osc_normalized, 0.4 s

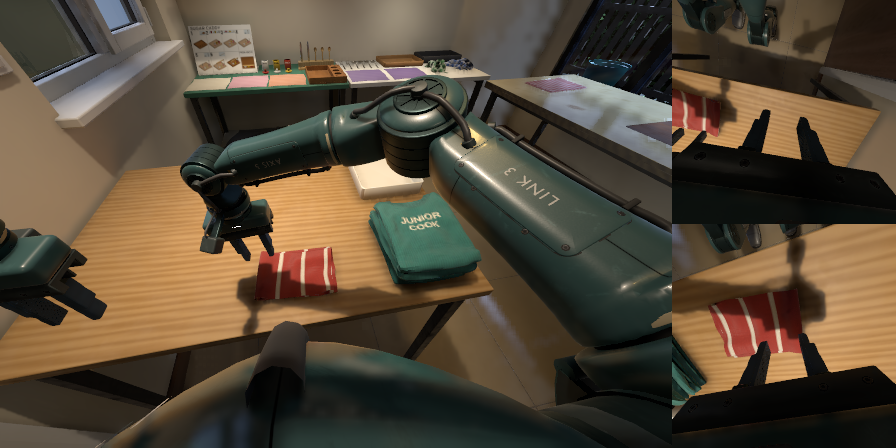R 446 96 903, 0 -12 -99, 1 99 -12, 41. L 302 301 1009, 0 0 -100, 1 100 0, 38. Base. Head -10 46. Camera 108 -14 1316, 68 -12 -72, -17 -99 0

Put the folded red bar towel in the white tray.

[0.005, 0.101, -0.126, -0.004, -0.005, 0.002, 0.26, -0.004, 0.020, -0.001, 0.000, 0.000, 0.000, 0.31, 0.000, 0.000, 0.000, 0.000, 0.000]
